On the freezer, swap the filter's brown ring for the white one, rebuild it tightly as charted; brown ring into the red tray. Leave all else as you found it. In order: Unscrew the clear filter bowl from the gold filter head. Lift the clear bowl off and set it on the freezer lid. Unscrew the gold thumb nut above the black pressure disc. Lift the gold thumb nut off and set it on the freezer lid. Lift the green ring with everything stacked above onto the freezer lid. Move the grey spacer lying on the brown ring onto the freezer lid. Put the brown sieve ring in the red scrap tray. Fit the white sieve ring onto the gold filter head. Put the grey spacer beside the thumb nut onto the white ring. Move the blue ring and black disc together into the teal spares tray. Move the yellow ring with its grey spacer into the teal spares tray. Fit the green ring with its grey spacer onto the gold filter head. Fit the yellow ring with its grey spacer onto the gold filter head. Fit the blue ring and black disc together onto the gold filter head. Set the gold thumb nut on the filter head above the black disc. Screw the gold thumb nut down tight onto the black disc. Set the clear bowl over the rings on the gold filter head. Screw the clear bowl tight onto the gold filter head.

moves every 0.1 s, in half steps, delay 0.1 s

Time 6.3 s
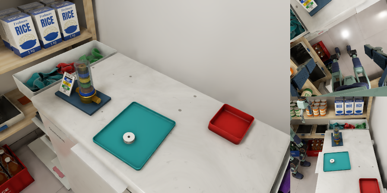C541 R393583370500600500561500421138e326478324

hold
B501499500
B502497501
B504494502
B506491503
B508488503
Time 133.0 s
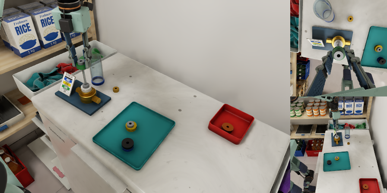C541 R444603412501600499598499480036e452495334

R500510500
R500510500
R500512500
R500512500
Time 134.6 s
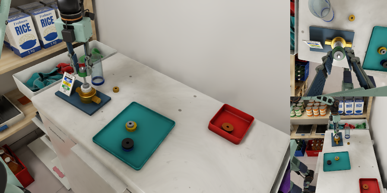C541 R444611412501600500598499480036e452497336

R500550500
R499554502
R499544502e509518519
R500526500
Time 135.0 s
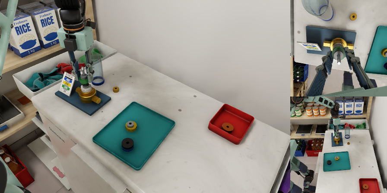C541 R444620412501600499598499480036e453501340

R500510500
hold
hold
R500502500500500500515
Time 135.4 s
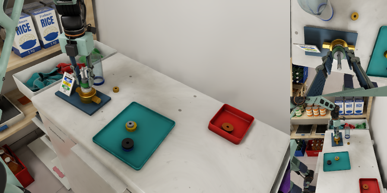C541 R444623412501600500598499480036e454502342

hold
hold
hold
R500496500
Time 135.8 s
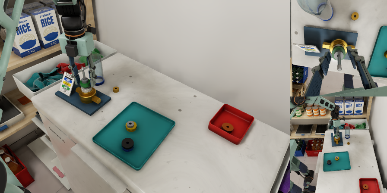C541 R444624412501600500598499480051e454502342

R500488500
R500474500
R501458498
R506456477500500500495
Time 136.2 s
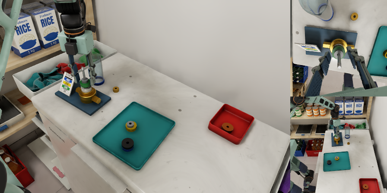C541 R444621412501600500598499480051e454501340

R516466442
R529486412
R537504404
R546518409
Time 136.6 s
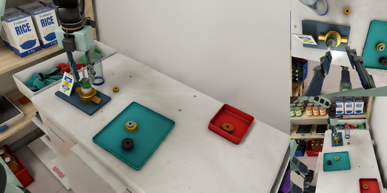C541 R448614401501600500598499480046e454492330

R559526415
R572530427
R584534447
R593536466
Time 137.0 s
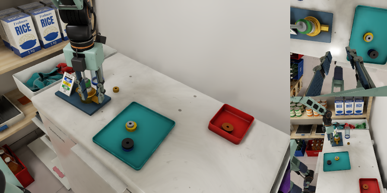C541 R460619383501600500598499479046e457487320

R598540478
R599544488
R590546496
R571546499
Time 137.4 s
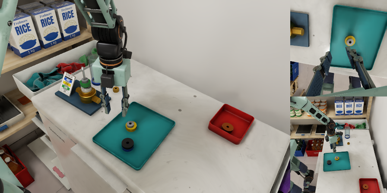C541 R480628377500600500598500480046e467491321

R537540500
R512528501
hold
hold
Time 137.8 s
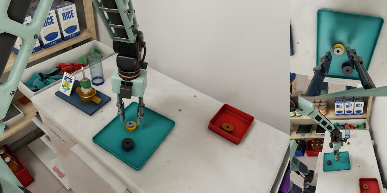C541 R490636377500600499598500480046e474497325

hold
hold
R498510499
R496518499
